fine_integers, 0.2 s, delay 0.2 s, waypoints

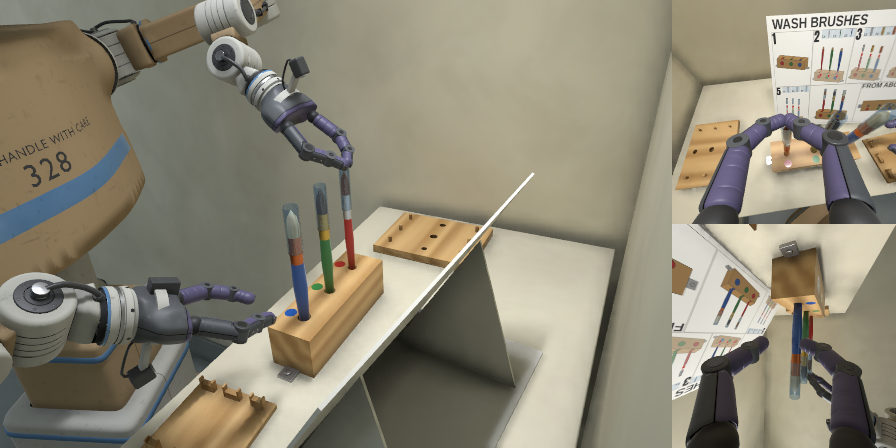R 401 -180 137, 68 61 -41, -67 74 0, 36, tips 0 -26 146, 0 26 147. L 498 23 249, 73 -42 -55, -50 -87 0, 0, tips 0 7 145, 0 -4 145. Base. Camera 588 -657 509, -14 87 -47, 99 12 -7
40073,-18014,13669,-7202,18890,4726,3558,0,-2613,14635,0,2605,14663,49834,2296,24938,24775,-6616,13433,0,0,654,14493,0,-394,14514,0,0,0

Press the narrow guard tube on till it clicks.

40246,-18006,13635,-7205,18895,4727,3558,0,-2610,14640,0,2617,14657,49326,2640,27881,25102,-6634,13001,2856,0,2687,14599,0,-2603,14620,18,-7,5
